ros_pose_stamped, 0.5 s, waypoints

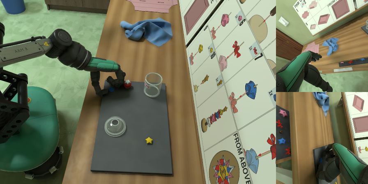R 476 -368 9, 17 -48 -86, 96 29 2, 16, tips 17 25 106, 17 69 107, 6 44 74, -10 40 66, -21 39 60. L 430 -7 208, 0 0 -100, -100 0 0, 96, tips 15 12 123, 21 -106 124, 4 -106 125, -13 -107 122, -28 -104 102. Camera 369 -799 538, 26 59 -76, 94 -33 6
right_pose: {position: {x: 0.4760, y: -0.3683, z: 0.0092}, orientation: {x: 0.578, y: 0.773, z: -0.148, w: 0.218}}
right_gripper: {position: 0.0161}
right_thumb: {thumb_x: 0.0167, thumb_y: 0.0252, thumb_z: 0.1061}
right_index: {index_x: 0.0172, index_y: 0.0689, index_z: 0.1075}
right_middle: {middle_x: 0.0058, middle_y: 0.0437, middle_z: 0.0739}
right_ring: {ring_x: -0.0099, ring_y: 0.0402, ring_z: 0.0660}
right_little: {little_x: -0.0214, little_y: 0.0389, little_z: 0.0597}
left_pose: {position: {x: 0.4305, y: -0.0075, z: 0.2078}, orientation: {x: -0.707, y: 0.707, z: 0.000, w: 0.000}}
left_gripper: {position: 0.0960}
left_thumb: {thumb_x: 0.0150, thumb_y: 0.0120, thumb_z: 0.1231}
left_index: {index_x: 0.0211, index_y: -0.1057, index_z: 0.1242}
left_middle: {middle_x: 0.0040, middle_y: -0.1062, middle_z: 0.1253}
left_ring: {ring_x: -0.0126, ring_y: -0.1069, ring_z: 0.1215}
left_little: {little_x: -0.0281, little_y: -0.1044, little_z: 0.1022}

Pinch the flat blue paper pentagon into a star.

right_pose: {position: {x: 0.4762, y: -0.3683, z: 0.0078}, orientation: {x: 0.578, y: 0.772, z: -0.148, w: 0.218}}
right_gripper: {position: 0.0068}
right_thumb: {thumb_x: 0.0177, thumb_y: 0.0302, thumb_z: 0.1061}
right_index: {index_x: 0.0179, index_y: 0.0601, index_z: 0.1076}
right_middle: {middle_x: 0.0058, middle_y: 0.0437, middle_z: 0.0734}
right_ring: {ring_x: -0.0100, ring_y: 0.0404, ring_z: 0.0657}
right_little: {little_x: -0.0212, little_y: 0.0394, little_z: 0.0591}
left_pose: {position: {x: 0.4307, y: -0.0075, z: 0.2076}, orientation: {x: -0.707, y: 0.707, z: 0.000, w: 0.000}}
